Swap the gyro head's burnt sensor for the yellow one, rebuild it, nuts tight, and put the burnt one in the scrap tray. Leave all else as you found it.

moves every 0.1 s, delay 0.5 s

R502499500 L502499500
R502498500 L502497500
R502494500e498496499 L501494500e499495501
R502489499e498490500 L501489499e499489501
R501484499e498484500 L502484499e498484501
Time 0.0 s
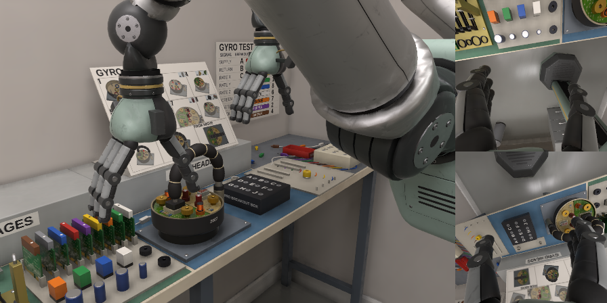C516 R522536463500600500418500443126t500425645i523574647m500574647r477574647e596464471 L471554381500600499582500557126t500576645i523426647m500426647r477426647e494466312

R501480500e498481499 L502479500e499480501
R502475500e499479497 L501475500e500478502
R502475500e499479497 L501474500e501478501
R502476499e498479497 L502476499e501479501
R502478499e498480498 L502478499e500480501
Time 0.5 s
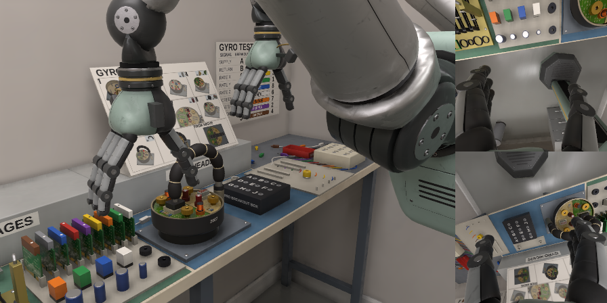C516 R522533463500600500418500443126t500425645i523574647m500574647r477574647e596461471 L471551381500600499582500557126t500576645i523426647m500426647r477426647e494464312

R501481500e498481500 L501480500e498481502
R501480500e498481500 L501480500e498480502
R502479500e498480499 L502479500e499479501
R502478499e499480499 L502478499e500479501
R502479499e499480500 L502479499e499480501
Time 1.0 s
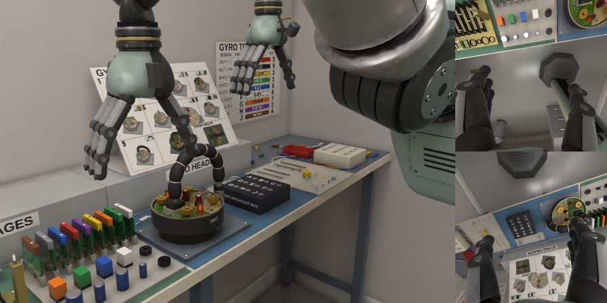C516 R522520463500600500418500443126t500425645i523574647m500574647r477574647e596450470 L471538381500600499582500557126t500576645i523426647m500426647r477426647e495452312

R502479500e498480500 L502479500e498480502
R502479500e498480499 L501478500e499479502
R502479500e498481499 L501478500e499479502
R502479500e498480499 L502478500e499479501
R502479499e498480499 L502479499e498480501
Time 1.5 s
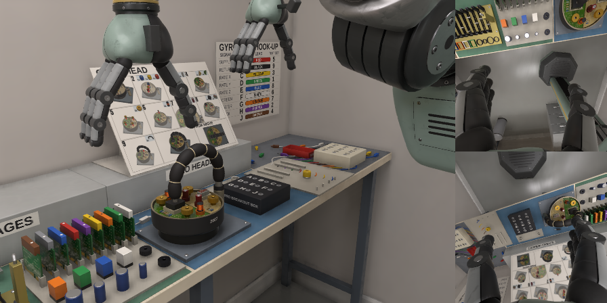C516 R522509463500600500418500443126t500425645i523574647m500574647r477574647e596438470 L471526381500600499582500557126t500576645i523426647m500426647r477426647e495441312

R502479499e498480499 L502479499e499480501
R502479500e498480499 L502479500e499479502
R502479500e498480499 L502479500e499479502
R502480500e498481499 L501480500e498480501
R502481499e498481500 L501480499e498481501
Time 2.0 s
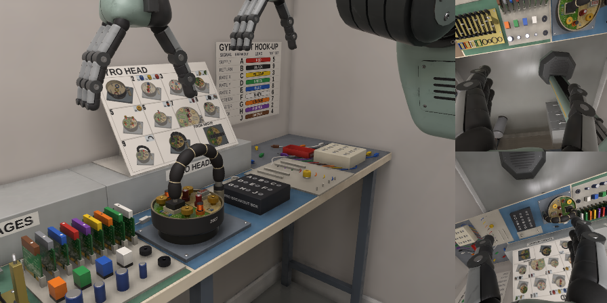C516 R522498464500600500418500443126t500425645i523574647m500574647r477574647e596427470 L471515381500600499582500557126t500576645i523426647m500426647r477426647e495429312

R502484499e498483502 L502483499e497482501
R502488500e498487502 L502489500e496486502
L502494500
R502498500
hold
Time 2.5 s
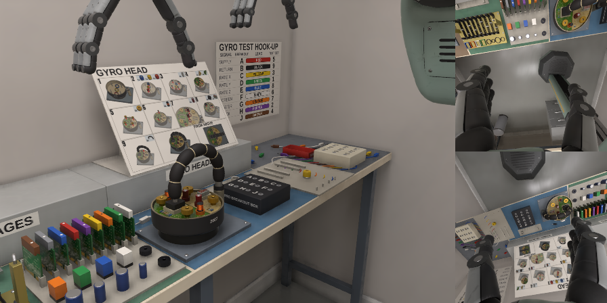C516 R522486464500600500418500443126t500425645i523574647m500574647r477574647e596415470 L471504381500600499582500557126t500576645i523426647m500426647r477426647e495418312

hold
R502499499
hold
hold
L501499499500498500500
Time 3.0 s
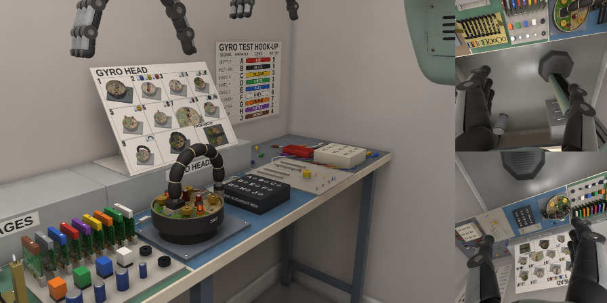C516 R522483464500600500418500443126t500425645i523574647m500574647r477574647e596410471 L471500381500600499582500557126t500576645i523426647m500426647r477426647e494412312

L500500499501496500500
L500501498502494500500
L500502497502491499500
L499503497502488499500
L498504497502485499500
L498504496502483498500
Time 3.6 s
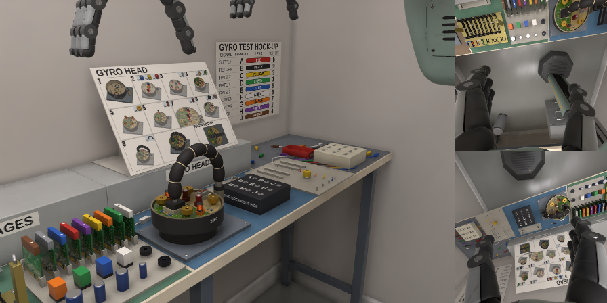C516 R522483464500600500418500443126t500425645i523574647m500574647r477574647e596410471 L471500381500600500581500559126t500576645i523426647m500426647r477426647e494412312

L498506496503481497500
L497507496503479497500
L497509497503477496500
L498510497503476496500
L499512498503474495500
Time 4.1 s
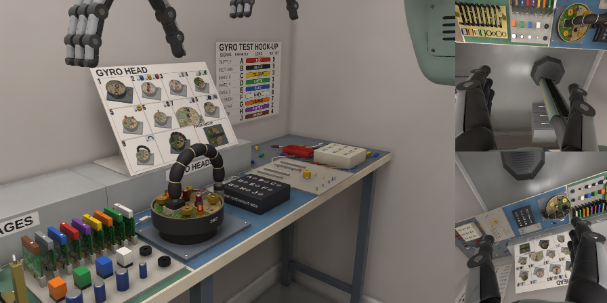C516 R522482463500600500418500443126t500425645i523574647m500574647r477574647e596410471 L469502380502600504566496575126t500576645i523426647m500426647r477426647e493416308

L499513499503473494500
L500515500503471493500e493523492
L501516502502470492500e491526493
L501517504501470491500e490525496
L502518505500469490500e490526497
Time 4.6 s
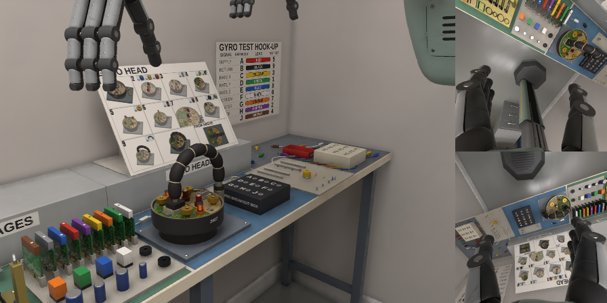C516 R522482463500600500418500443126t500425645i523574647m500574647r477574647e596410471 L467507379506599511532488594126t500576645i523426647m500426647r477426647e491424302

L504519507500469489500e490527498
L505519509499469488500e489527501
L506519511498469488500e488527503
L507520513497469488500e487528507
L508520515496469487500e487525508
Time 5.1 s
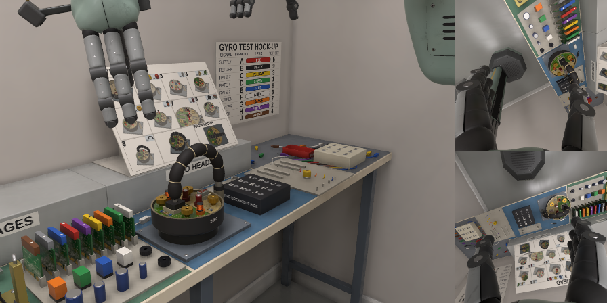C516 R522482463500600500418500443126t500425645i523574647m500574647r477574647e596410471 L467517380513597520470484594126t500576645i523426647m500426647r477426647e488436298

L509520516495469487500e487524511
L509518517493470487500e485522513
L510517518492471488500e485518517
L511517518492472489500e486518517
L510515518491472490500e487515518
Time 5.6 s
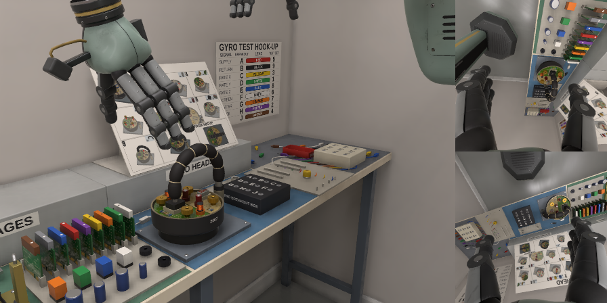C516 R522482463500600500418500443126t500425645i523574647m500574647r477574647e596410471 L470528387520594527420500560126t500576645i523426647m500426647r477426647e483451298

L509514518490472490500e486512521
L510514517490473491500
L508512516489474493500
Re497501498 L507511514489474494500e488505523
L506510514489475495500e489500522
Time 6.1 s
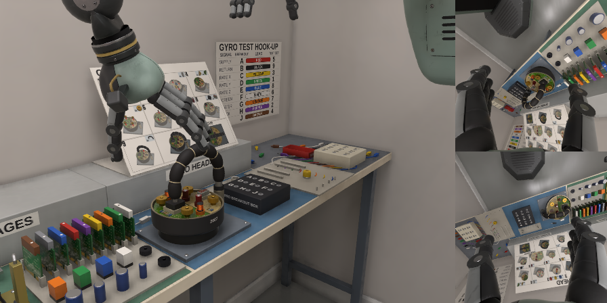C516 R522482464500600500418500443126t500425645i523574647m500574647r477574647e596410471 L474538397526593527404525507126t500576645i523426647m500426647r477426647e475462305

L504509514488472496500e488498524
L503508511488474498500e489497523
Re497501498 L501507508489477499500e491496522
L499505508490478501500e492494521
L498503506491478502500e494492519
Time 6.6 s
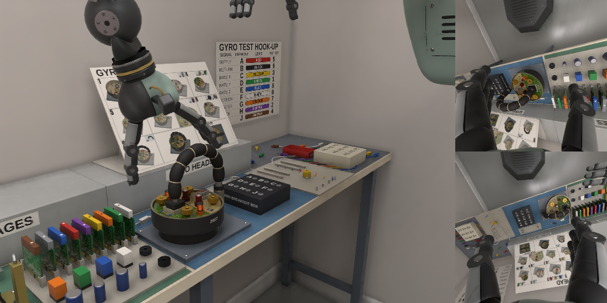C516 R522483464500600500418500443126t500425645i523574647m500574647r477574647e596410471 L478546405528594522417534457126t500576645i523426647m500426647r477426647e469468316

L497502505492479502500e495491518
L495502503492480503500e496491518
L494501502493482504500e497491518
L493500502494483504500e497491515
L493499501495484504500e498490514
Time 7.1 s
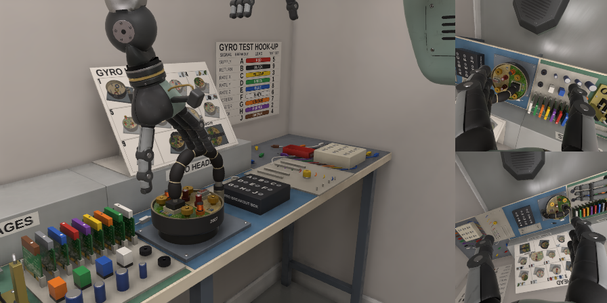C516 R522483464500600500418500443126t500425645i523574647m500574647r477574647e596410471 L477550411520597513448522417126t500576645i523426647m500426647r477426647e464466328

L493499500495485504500e498491513
L494498500496487504500e498491510
L494498500497488504500e499491510
L495498499498490504500e500493509
L496498499498492503500e500493508
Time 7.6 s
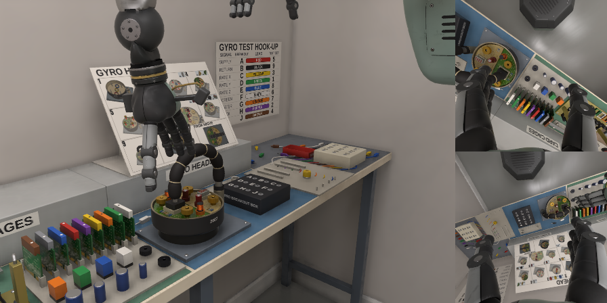C516 R522482464500600500418500443126t500425645i523574647m500574647r477574647e596409471 L473551412511599506480508402126t500576645i523426647m500426647r477426647e462460336

L497498499498494502500
L498498499499496502500
L499498500500497501500
hold
hold
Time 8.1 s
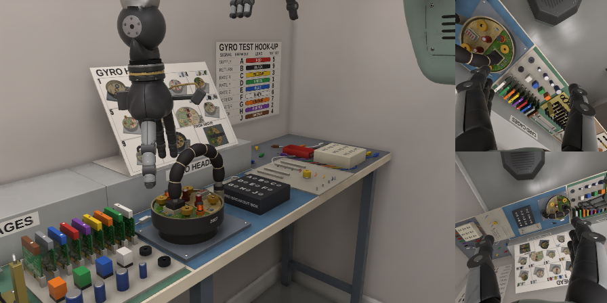C516 R522482464500600500418500443126t500425645i523574647m500574647r477574647e596410471 L468551412502600501503501400126t500576645i523426647m500426647r477426647e461456341

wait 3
L503498499
hold
hold
L502499500
hold
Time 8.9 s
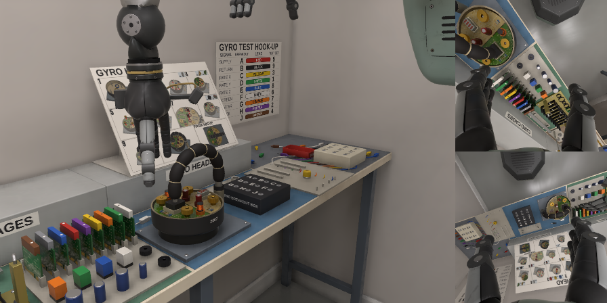C516 R522482464500600500418500443126t500425645i523574647m500574647r477574647e596410471 L467550412501600500509500400126t500576645i523426647m500426647r477426647e461454342

B502500502
B509501510
L501499500 B520503521
B531505532
B539506542
B544507548
B546508549
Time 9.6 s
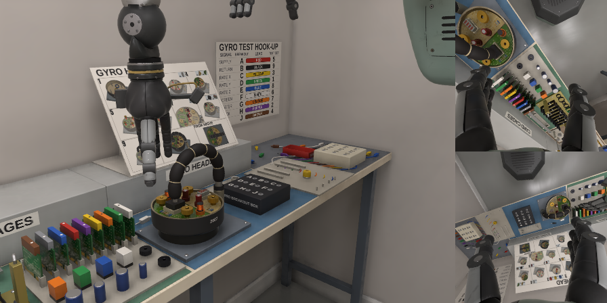C516 R522482463500600500418500443126t500425645i523574647m500574647r477574647e596410471 L467550412500600500509500400126t500576645i523426647m500426647r477426647e461454342

B544508547
B538506542
B530505533
B520503522
B509501510
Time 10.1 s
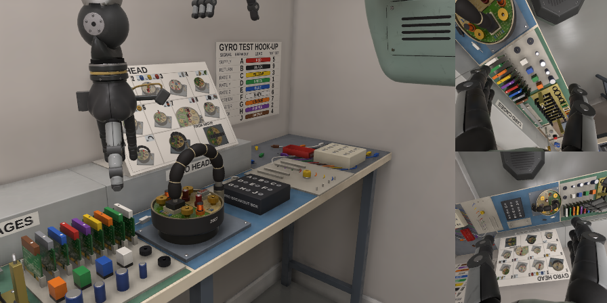C516 R498483465500600500426500433126t500425645i523574647m500574647r477574647e570410481 L450550406501600500522500403126t500576645i523426647m500426647r477426647e454454336

hold
hold
hold
hold
hold
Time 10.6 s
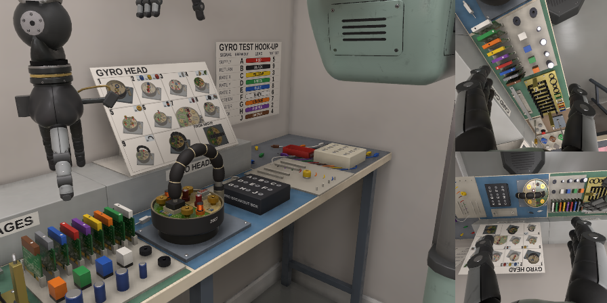C516 R472483461500600500436500423126t500425645i523574647m500574647r477574647e543409489 L433550397501600500536500407126t500576645i523426647m500426647r477426647e447454328

hold
hold
R504498500
hold
R503500500500499500500t500501500i500499500m500499500r500499500
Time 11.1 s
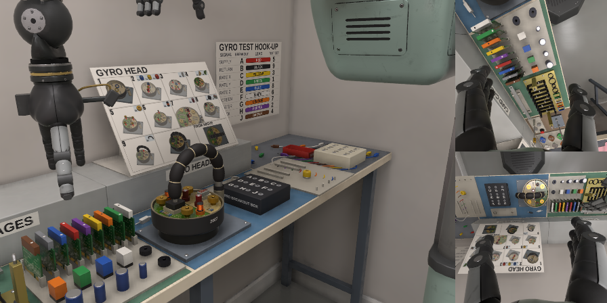C516 R473482461500600500437500423126t500425645i523574647m500574647r477574647e542410489 L434550396500600500536500407126t500576645i523426647m500426647r477426647e447454328

R502508499500495500500t500505500i500495500m500495500r500495500e499500499
R503517498500489500500t500508500i500492500m500492500r500492500e502499501
R506526497500480500500t500510500i500490500m500490500r500490500e504498502
R509535496500474500500t500510500i500490500m500490500r500490500e502502505
R511540496500471501500t500508500i500490500m500490500r500490500
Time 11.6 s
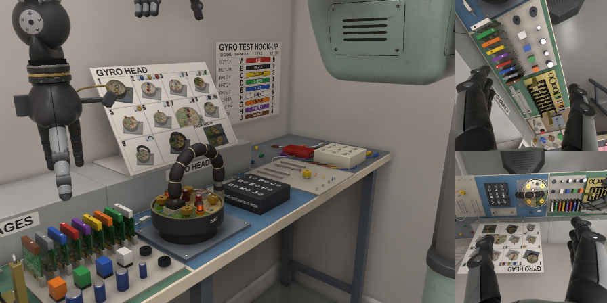C516 R472482461500600500437500423126t500425645i523574647m500574647r477574647e542410489 L434550397500600500536500407126t500576645i523426647m500426647r477426647e447454328

R510542496499470501500t500507499i500490499m500490499r500490499
R509541496499470500500t500506499i500489499m500489499r500489499
R508541495500470500500t500506500i500489500m500489500r500489500
R509542494500470501500t500507499i500489500m500489500r500489500
R510541495500470501500t500508499i500489500m500489500r500489500
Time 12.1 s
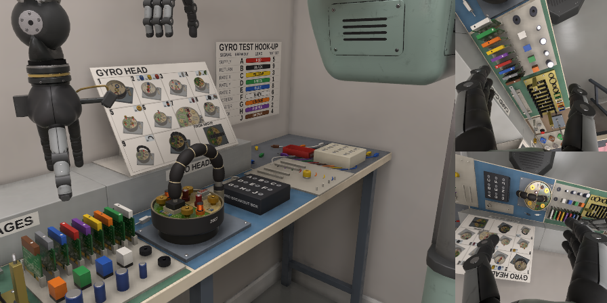C516 R474494460501600500461500408109t500435646i523562647m500562647r477562647e543409490 L434550397500600500536500407126t500576645i523426647m500426647r477426647e447454328

R510540495500470500500t500509500i500489500m500489500r500489500
R509541495500470500500t500510500i500488500m500488500r500488500
R508539496500472500500t500510500i500495500m500495500r500495500
R508536497500474500500t500510500i500495500m500495500r500495500
R506526497500481501500t500510500i500496500m500496500r500496500
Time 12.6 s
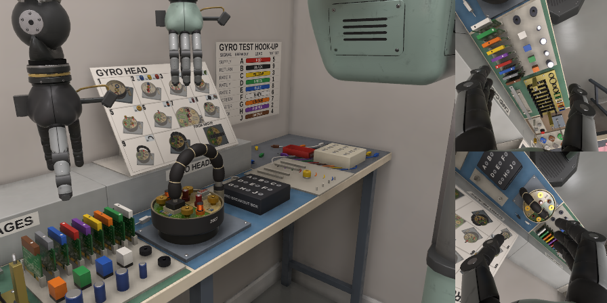C516 R478518457500600500518500402084t500444645i523546647m500546647r477546647e539417495 L434550397500600500536500407126t500576645i523426647m500426647r477426647e447454328

R505515498500488501500t500511500
R504505499t500509499i500495499m500495499r500495499
R502501500t500501500i500499500m500499500r500499500
Rt500501500
R502499500500500500500t500502500
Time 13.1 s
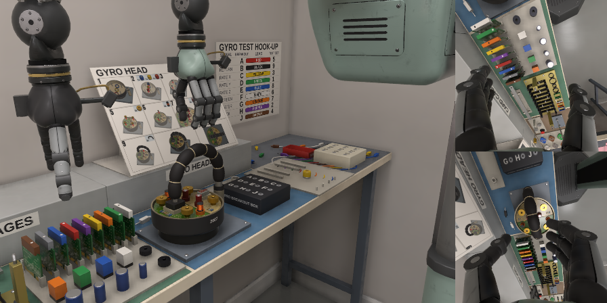C516 R482540455501600500567500426058t500457645i523533646m500533646r477533646e532426494 L434550397500600500536500407126t500576645i523426647m500426647r477426647e447454328

R502500500
R502506500t500502500
R503512499
R503516499
R502516500
R501515500e494509497
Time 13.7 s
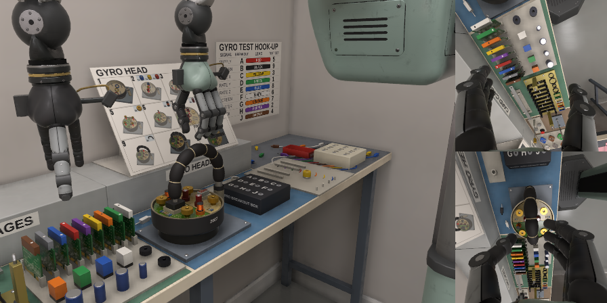C516 R483544454500600500575500433045t500466645i523529646m500529646r477529646e531428493 L434550397500600500536500407126t500576645i523426647m500426647r477426647e447454328

R501512500
R502507500
hold
hold
R502499500
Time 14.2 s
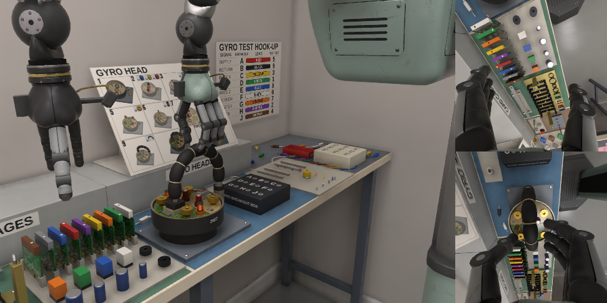C516 R483551454500600500575500433044t500468645i523529646m500529646r477529646e528432493 L434550397500600500536500407126t500576645i523426647m500426647r477426647e447454328

hold
hold
hold
R502499500
hold
R502499500
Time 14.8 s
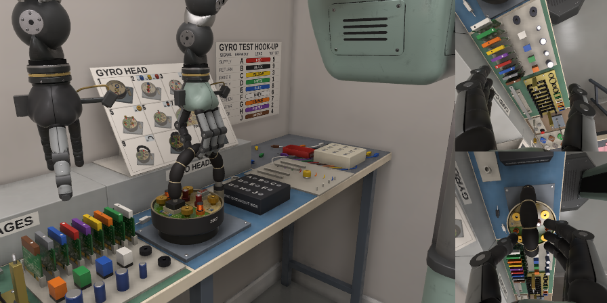C516 R483555454500600500575500433044t500468645i523529646m500529646r477529646e527434493 L434550397500600500536500407126t500576645i523426647m500426647r477426647e447454328

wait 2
Rt500503500i500497500m500497500r500497500
Rt500505500i500495500m500495500r500495500
hold
R502499500t500505500i500495500m500495500r500495500
Rt500505500i500495500m500495500r500495500
Ri500495500m500495500r500495500
Rt500504500i500495500m500495500r500495500
Rt500502500i500495500m500495500r500495500
Rt500499500i500495500m500495500r500495500
